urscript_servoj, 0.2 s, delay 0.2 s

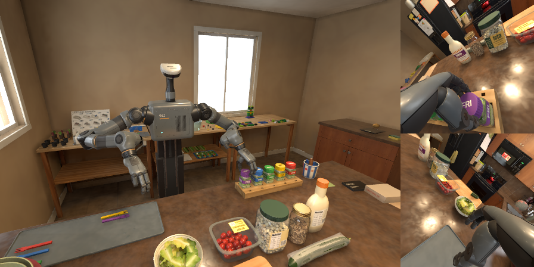R joints 16 68 -20 133 53 -69 34, 520 -217 203, 1 1 -100, 94 35 1, 70, tips 17 3 124, 27 90 125, 6 90 125, -13 40 67. L joints -21 60 -4 139 19 -81 69, 429 370 130, -1 0 -100, -85 -52 1, 49, tips 17 -12 124, 26 -78 125, 6 -78 125, -13 -40 59. Torso joints 787. Base. Camera 1308 -195 701, -90 29 -32, 30 95 1
servoj([0.2868, 1.1904, -0.3546, 2.3151, 0.9188, -1.2041, 0.5911]) # right
rq_move(69) # right
set_thumb([0.017, 0.003, 0.124]) # right
set_index([0.027, 0.090, 0.125]) # right
set_middle([0.006, 0.090, 0.125]) # right
set_ring([-0.013, 0.040, 0.067]) # right
servoj([-0.3592, 1.0454, -0.0617, 2.4204, 0.3403, -1.4189, 1.2064]) # left
rq_move(124) # left
set_thumb([0.017, -0.012, 0.124]) # left
set_index([0.026, -0.078, 0.125]) # left
set_middle([0.006, -0.078, 0.125]) # left
set_ring([-0.013, -0.040, 0.059]) # left
set_torso([0.787])
set_base([0.000, 0.000, 0.0000])

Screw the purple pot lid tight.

servoj([0.2911, 1.1873, -0.3600, 2.3142, 0.9145, -1.2061, 0.5934]) # right
rq_move(68) # right
set_index([0.028, 0.089, 0.125]) # right
set_middle([0.006, 0.091, 0.125]) # right
servoj([-0.6058, 1.2482, 0.2600, 2.3399, 1.0433, -0.8669, 0.2440]) # left
rq_move(164) # left
set_thumb([0.018, -0.034, 0.121]) # left
set_index([0.025, -0.066, 0.123]) # left
set_middle([0.006, -0.067, 0.122]) # left
set_ring([-0.013, -0.041, 0.058]) # left
set_torso([0.788])
set_base([0.000, 0.000, 0.0005])
